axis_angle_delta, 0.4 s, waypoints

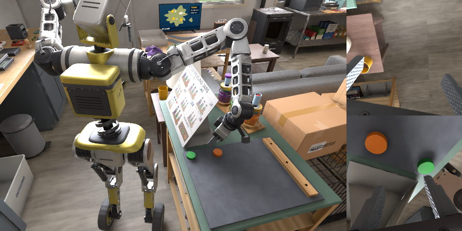R -24 -455 913, 20 34 -92, -86 51 0, 55. L 478 86 1155, 0 0 -100, 0 100 0, 110. Base. Camera -659 -343 1530, 78 8 -62, 11 -99 1

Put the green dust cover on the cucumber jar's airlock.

right position: -2.3 6.2 -6.5; rotation: 0.40 -0.23 -0.89 8.0
left position: 0.0 0.0 0.0; rotation: 0.75 -0.67 -0.03 0.1
base: 0.0 0.0 0.0
